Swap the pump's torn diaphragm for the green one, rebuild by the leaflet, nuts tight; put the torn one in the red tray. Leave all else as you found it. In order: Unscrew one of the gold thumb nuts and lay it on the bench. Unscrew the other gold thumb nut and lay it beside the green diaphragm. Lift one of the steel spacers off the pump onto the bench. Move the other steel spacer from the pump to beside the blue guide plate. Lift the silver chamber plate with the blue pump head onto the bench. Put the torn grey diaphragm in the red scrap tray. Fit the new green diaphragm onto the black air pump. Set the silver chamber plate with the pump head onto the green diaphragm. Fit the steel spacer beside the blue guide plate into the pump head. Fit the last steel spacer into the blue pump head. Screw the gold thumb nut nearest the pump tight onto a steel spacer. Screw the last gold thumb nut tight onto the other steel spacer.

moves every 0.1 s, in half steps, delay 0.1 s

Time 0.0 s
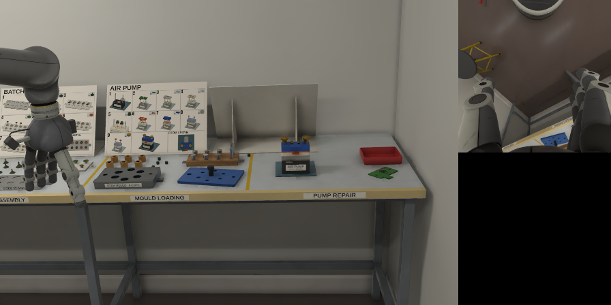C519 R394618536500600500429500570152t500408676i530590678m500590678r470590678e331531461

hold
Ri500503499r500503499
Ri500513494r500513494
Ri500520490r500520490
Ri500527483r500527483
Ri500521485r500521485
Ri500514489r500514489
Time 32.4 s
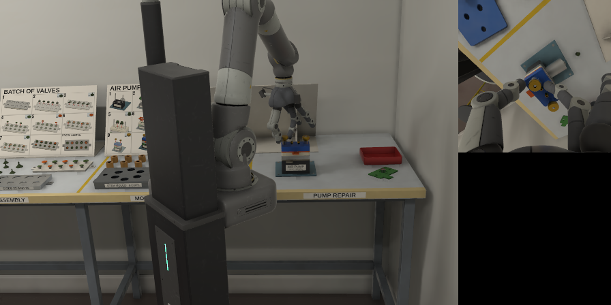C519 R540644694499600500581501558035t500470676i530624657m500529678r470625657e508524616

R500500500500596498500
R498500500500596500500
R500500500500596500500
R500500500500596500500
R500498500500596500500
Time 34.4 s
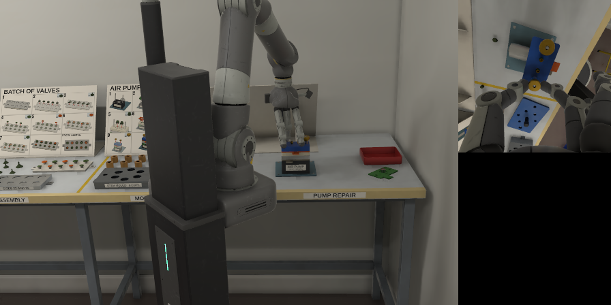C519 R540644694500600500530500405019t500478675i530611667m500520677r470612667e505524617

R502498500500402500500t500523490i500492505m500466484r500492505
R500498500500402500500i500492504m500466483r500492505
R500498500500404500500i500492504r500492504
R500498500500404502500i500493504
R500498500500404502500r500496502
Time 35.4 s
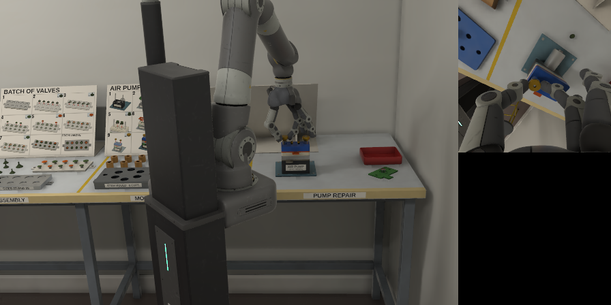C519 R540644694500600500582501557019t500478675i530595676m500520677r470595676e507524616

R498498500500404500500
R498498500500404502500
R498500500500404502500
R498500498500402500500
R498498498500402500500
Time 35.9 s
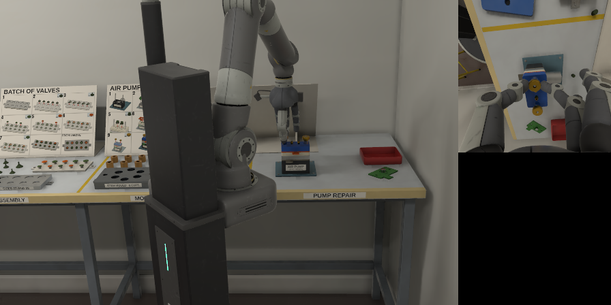C519 R540644694500600500504500600019t500478675i530595676m500520677r470595676e508524615

R498498498500404500500
R498500498498404500500
R498500498498404500500
R498500498500404500500
R498500498500404500500
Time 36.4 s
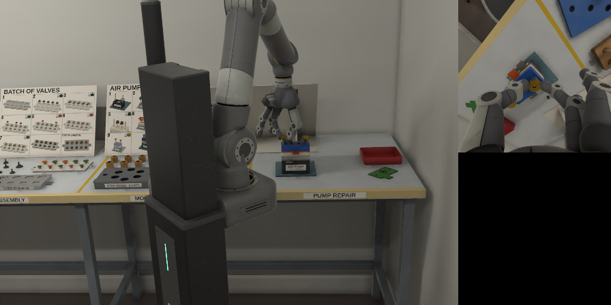C519 R540644694500600500422500563019t500478675i530595676m500520677r470595676e510524615

R498500498500402500500
R500498498498420500500t500515494m500477490
R500496498498472500500t500504499m500494499
R500494498500526500500t500499500m500501500
R500494498500566500500t500498500m500502500
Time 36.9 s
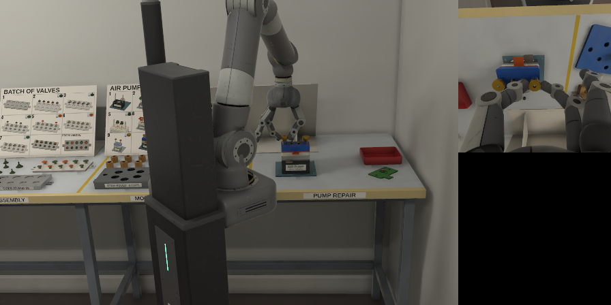C519 R540644694500600500403500524022t500476676i530595676m500522678r470595676e510524614

R500496498500590500500t500497499m500503499
R500498500500596500500t500495500i500504498m500504500r500504498
R500500500500596500500t500494500i500516491m500505500r500515492
R500500500500596500500t500496501i500520489r500520489
R500500500500598500500i500520488r500519488
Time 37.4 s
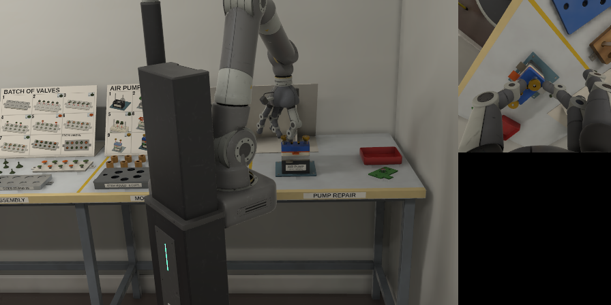C519 R540643694500600500458500591034t500470676i530608669m500527677r470608669e509524615

R500500500500598500500i500514489r500515489
R500500498500596500500i500508493m500501501r500510492
R500500498500596500500
R500500500498596500500r500503497
R500500500498596500500
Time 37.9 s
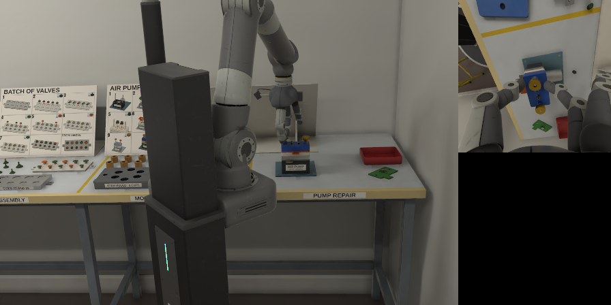C519 R540643694500600499548501588036t500469676i530619662m500529678r470623658e508524615

R500500500500596498500i500505496
R500498500500596498500
R500498500500596500500i500505496
R500500500500596500500i500504496
R500500500500596500500
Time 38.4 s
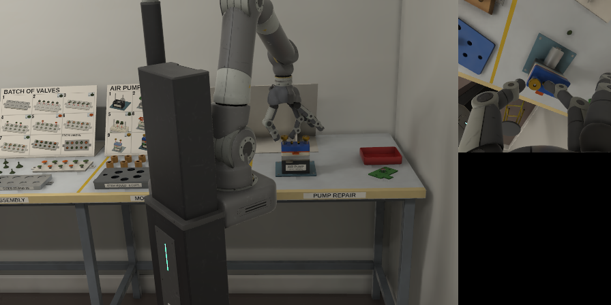C519 R540643694500600499599501513036t500469676i530623658m500529678r470624657e507524616

R498500500500596500500
R500500500500596498500
R500500500500596498500
R500500500500596500500t500506500m500494500
R500500500500596500500
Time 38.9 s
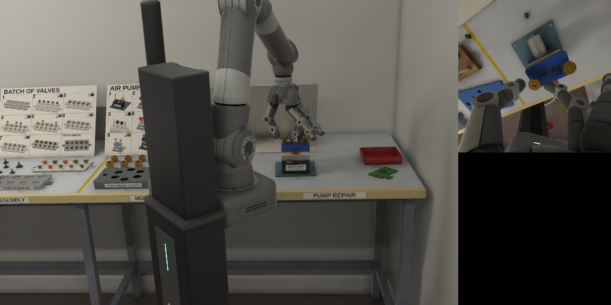C519 R540643694499600499570500429034t500470676i530625656m500528678r470624657e506524616

R500500500500596498500t500506500m500494500
R500500500500596498500t500506500m500494500
R500500500500586500500t500506500m500494500
R500500500500540500500t500502499m500498499
R502500498500486500500t500510496i500496503m500485494r500497503
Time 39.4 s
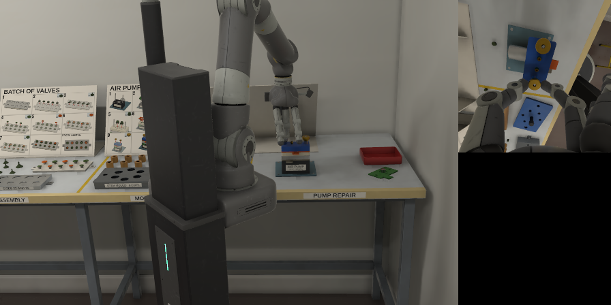C519 R540643694500600500503500400022t500476677i530625656m500522679r470624657e505524617

R502500498500440500500t500519492i500493506m500472487r500494505
R502500500500414500500t500525488i500493506m500463481r500493506
R502500500500404500500t500525489i500492506m500464482r500492506
R500498500500402500500i500492506r500492506
R502498500500402500500i500492505m500464482r500492506
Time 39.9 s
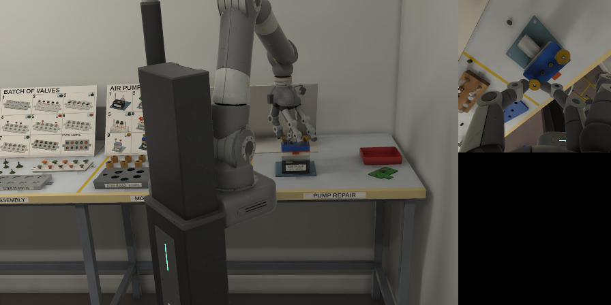C519 R540643694500600499571499430019t500478675i530614665m500520678r470615665e505524616

R502498500500404502500i500492505r500492505
R500498500500404502500i500492505r500492505
R500498502502402502500i500492505r500492505
R500498500502404500500i500492505r500492505
R500498500500404500500i500491504r500492504
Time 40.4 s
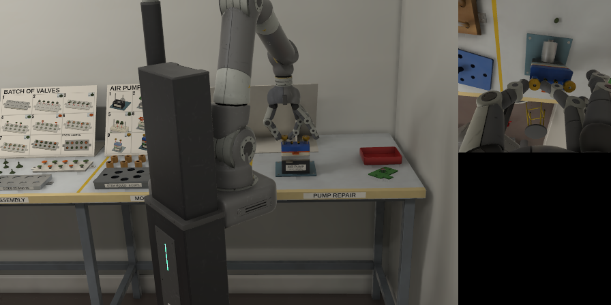C519 R540643694500600500599500515019t500478675i530602673m500520678r470603673e506524616

R500498502500402502500i500492504
R498498502500404502500r500496502
R498498500500404500500r500497501
R498498500500402500500e512500495
R498498500500404502500
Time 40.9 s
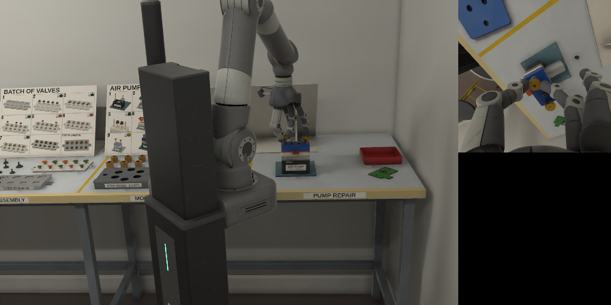C519 R540643694500600500546500589019t500478675i530595676m500520678r470595676e508524615

R498500500500404502500
R498500500500404500500
R498498498498404500500
R498498498498402500500
R498500498500402500500
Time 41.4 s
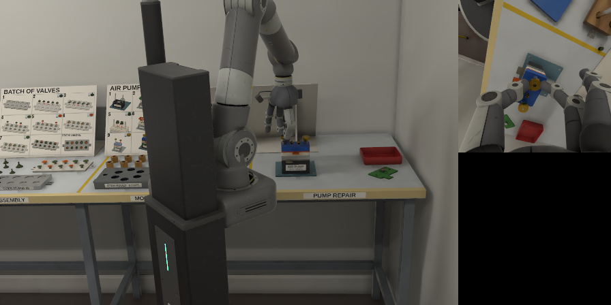C519 R540643694500600500457500590019t500478675i530594676m500520678r470595676e509524615

R498500498500404500500
R498500498500404500500
R500500498500404502500
R500500498500404500500
R500500498500404500500
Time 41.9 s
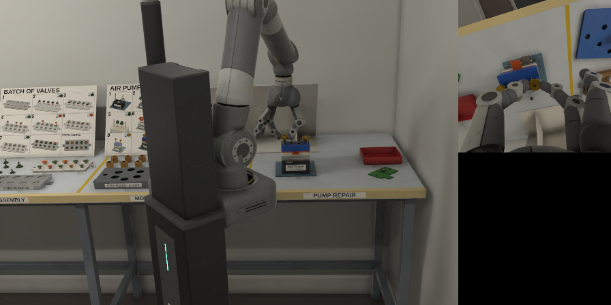C519 R540643694500600500402500519019t500478675i530594676m500520678r470595676e511524614

R500500498498404500500
R500500498498430500500
R500500498500470500500
hold
R500500498500500500500
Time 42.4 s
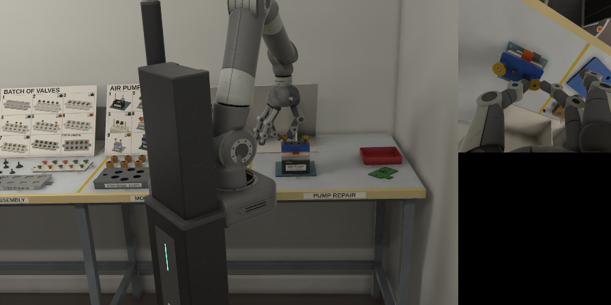C519 R540643694500600500405500468019t500478675i530594676m500520678r470595676e512524614

hold
hold
R500498498
R500496498
R500492498
R500490498
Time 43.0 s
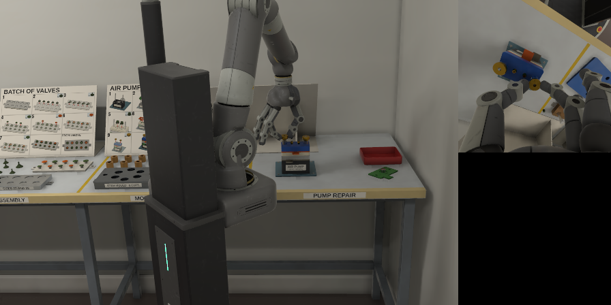C519 R540643694500600500405500468019t500478675i530594676m500520678r470595676e511524613

hold
hold
R500496498
R500486498
R502478496500502500500
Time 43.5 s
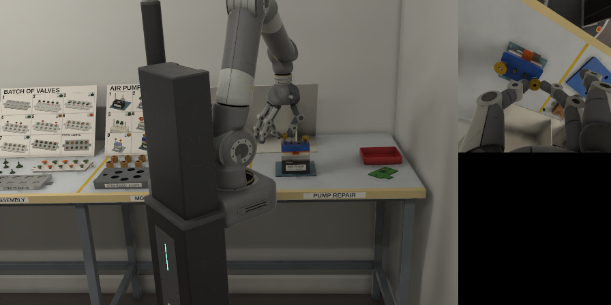C519 R540641694500600500405500469019t500478675i530594676m500520678r470595676e510524613

R503478486500506500500
R504488476500512500500
R506516459500520500500
R509546445500524500500
R510564437500528500500
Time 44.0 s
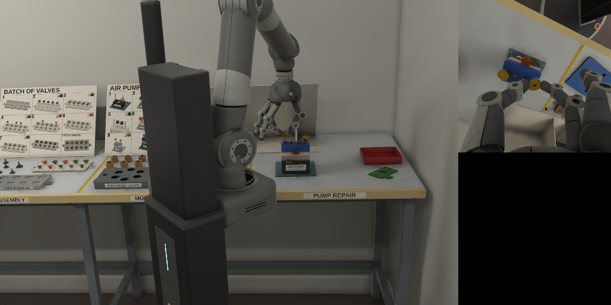C519 R541641687500600500402500480019t500478675i530594676m500520678r470595676e505522609

R508568435500530500500
R507572443500526500500
R506574455500520500500
R504576474
R501574488500504500500
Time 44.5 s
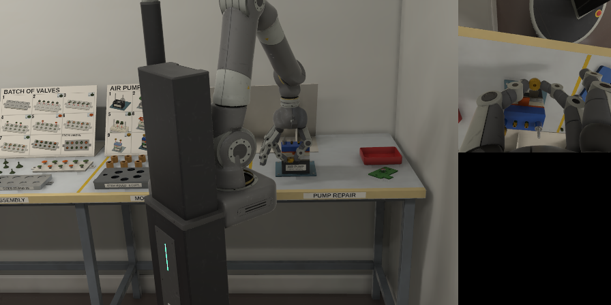C519 R543661672499600500400499503019t500478675i530594676m500520678r470595676e511523610

R500558498
R500536500
R500522498
R500516500t500518493m500472487
Rt500506498m500490497
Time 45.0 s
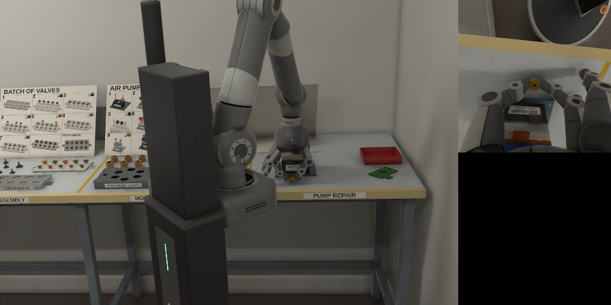C519 R543673671499600500400499504019t500478675i530594676m500520678r470595676e519526616

Rt500499500m500501500
Rt500498500m500502500
Rt500497500m500502500
R500500500t500496500m500503500
Rt500491500i500515492m500508500r500514493
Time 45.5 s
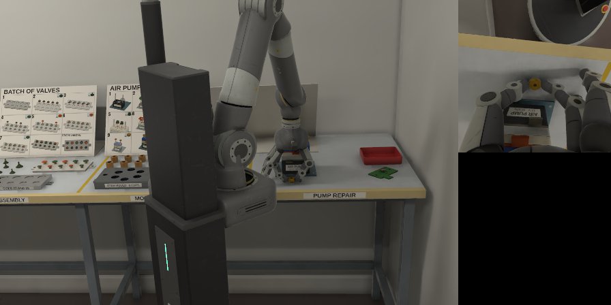C519 R543674671499600500400499504025t500475676i530594676m500524678r470595676e519526616

Rt500493500i500520489m500507500r500517491
Ri500523486r500517490
Ri500516489r500516489
Ri500510492r500513490
Ri500505495r500509493
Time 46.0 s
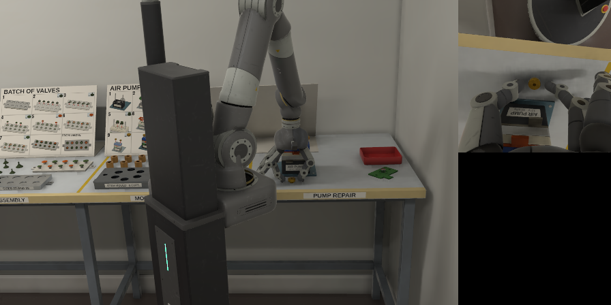C519 R543674671499600500400499504040t500468676i530621661m500531678r470618663e519526616

Ri500503497
Ri500504496r500502498
Ri500503497
R500498500i500503497r500501499
R500482500r500504496
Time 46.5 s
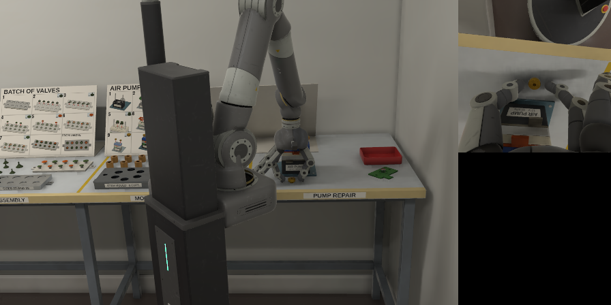C519 R543674671499600500400499504040t500467676i530620661m500531678r470622660e519526616

R500464500i500503497
R500440500500504500500i500503497r500504497
R502422500500508500500i500503497
R500416502498514500500i500506494r500502498
R502420504498522500500
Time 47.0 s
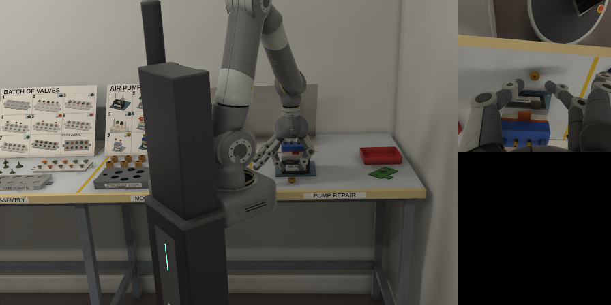C519 R543659671500600500400500508040t500467676i530618663m500531678r470625657e506522608

R505428506498532500500
R507436505500540500500m500499499
R507446507500548500500t500505499i500505496m500492498r500498502
R507454509498556502500t500502500i500506495m500498500r500499500
R507464511498564502500t500507499i500504497m500490498r500497503
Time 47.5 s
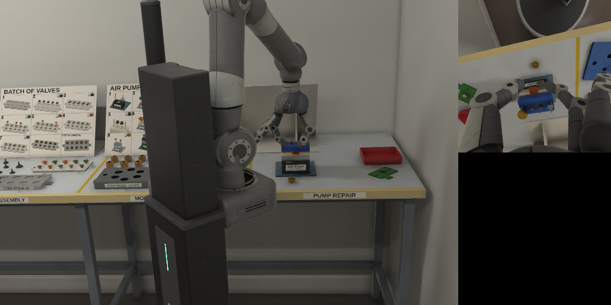C519 R544641673500600500410500544035t500469675i530620661m500527677r470625657e496521603

R509474511500572500500t500500501i500503497m500502501r500501499
R509482511500580500500
R509490511500586500500
R509496513498590500500r500503497
R509498513500592500500t500499500
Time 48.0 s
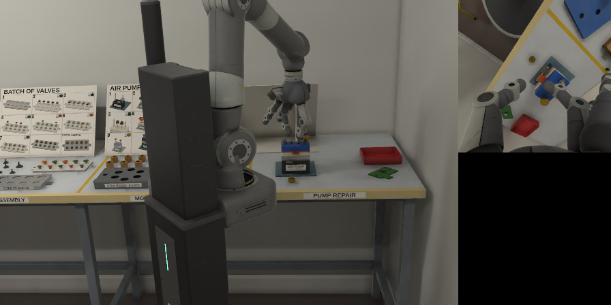C519 R547635676500600500464500593034t500470676i530624657m500528678r470622660e498521604

R509500513500592500500
R509500513500592500500
R511500515500592498500
R511500513500592498500
R509500513500592500500
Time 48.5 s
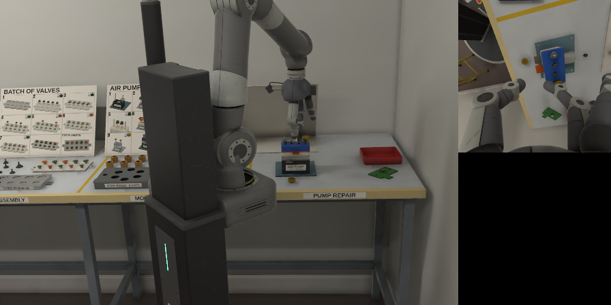C519 R550635680500600499550501587035t500470676i530624657m500528678r470623659e503522606

R509500513500592500500
R509500513500592500500
R509500513502592498500
R509500513502592498500r500503497
R511500513500592500500
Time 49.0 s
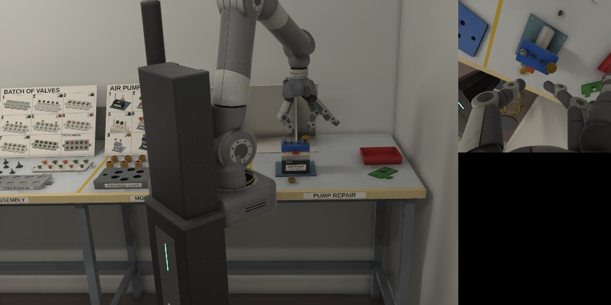C519 R552635684500600499599500516035t500470676i530624657m500528678r470623659e506522609

R509500515500592500500
R509500515500592500500
R509500513500592498500
R511500513500594498500
R511500513500596500500
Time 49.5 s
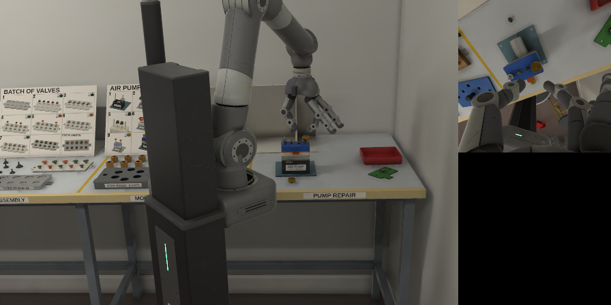C519 R555635688500600499574500433035t500470676i530624657m500528678r470622659e510523612

R511500513500598500500
R509500515500596498500
R509500513500592498500e513504507
R507504511500576500500
R507512507502548500500
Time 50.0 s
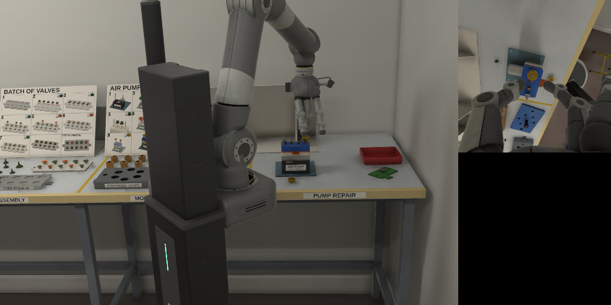C519 R558635691499600499493499400035t500470676i530624657m500528678r470622659e513525615

R502514504502524498500
R500508500
R500502500500500500500
hold
hold
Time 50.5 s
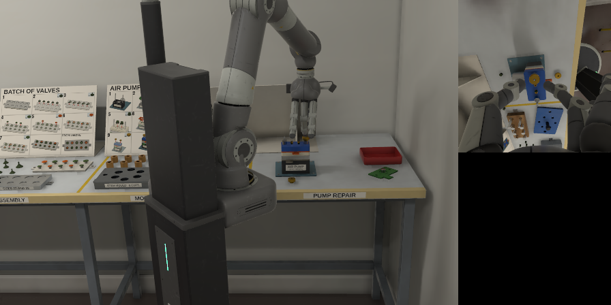C519 R558638692500600500477500403035t500470676i530624657m500528678r470622659e514525616

R500510500
R500520500
R500524498
R500524498
R498520500
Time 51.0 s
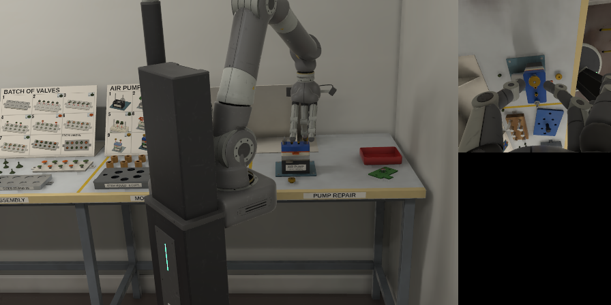C519 R558642692500600500477499403035t500470676i530624657m500528678r470622659e515526617

R500516502
R500508500
hold
hold
Rt500505500m500496500r500502498
